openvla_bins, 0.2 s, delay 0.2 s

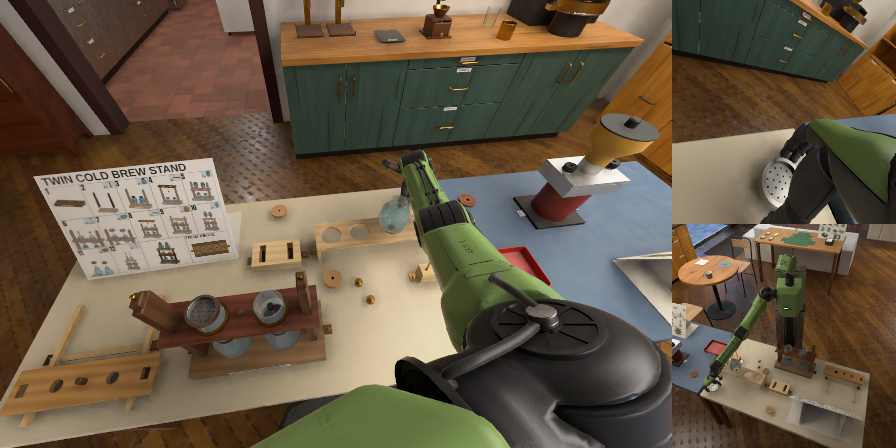R 249 -88 923, -9 70 71, 63 -51 59, 76, tips 15 1 125, 24 92 125, 6 93 125, -10 40 66. Base. Head -25 52. Camera 685, 0 -61 -79

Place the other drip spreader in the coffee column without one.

128 128 128 128 128 128 181 128 129 128 128 126 128 128 126 128 128 128 128 128 128 128 128 128
